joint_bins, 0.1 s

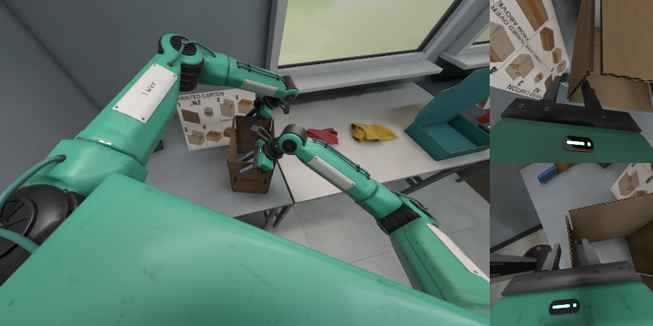R joints 51 15 -68 108 74 -71 -27, 428 144 1057, -19 64 -75, 96 28 0, 43. L joints 94 14 -119 68 89 -105 -22, 663 214 1059, -19 64 -75, -96 -28 0, 44. Torso joints 786. Base. Camera 124 25 1565, 52 20 -83, 36 -93 0

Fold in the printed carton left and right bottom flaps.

129 128 127 128 126 128 129 101 128 128 129 127 129 128 126 102 128 128 128 128
